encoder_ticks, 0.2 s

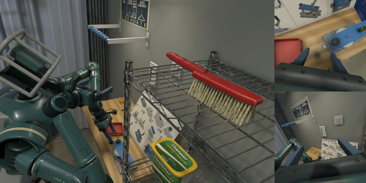R joints 76 31 -9 142 -106 88 41, 325 -84 500, 63 77 -7, 77 -63 0, 110. L joints 102 42 -118 134 -126 62 81, 393 108 74, 42 -18 -89, -38 -93 1, 68. Torso joints 400. Base. Camera 332 -787 850, 19 86 -47, 98 -19 5
2908,2403,1946,3661,842,3046,2517,110,3212,2529,700,3568,615,2748,2965,68,400,0,0,2048

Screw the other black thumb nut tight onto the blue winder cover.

2910,2402,1946,3660,842,3046,2518,110,3173,2502,709,3575,559,2825,3108,68,400,0,0,2048
